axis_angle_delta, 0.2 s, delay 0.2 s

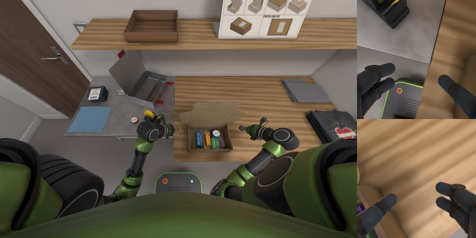R 387 -421 136, 37 -21 -91, -50 -87 0, 53, tips 0 -35 145, 12 35 146, -12 35 147. L 394 70 130, 35 6 -93, 17 -99 0, 59, tips 0 39 145, 12 -37 146, -12 -37 146. Base. Head 0 60. Camera 98 -1 802, 50 0 -87, 0 -100 0

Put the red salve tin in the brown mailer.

right position: 0.0 0.0 0.0; gripper: 5.4; thumb: 0.0 0.0 0.0; index: 0.0 0.0 0.0; middle: 0.0 0.0 0.0
left position: 1.4 9.8 -0.3; rotation: 0.12 -0.08 0.99 4.9; gripper: 6.1; thumb: 0.0 0.1 0.0; index: 0.0 -0.1 0.0; middle: 0.0 0.0 0.0
head: -0.1 0.0
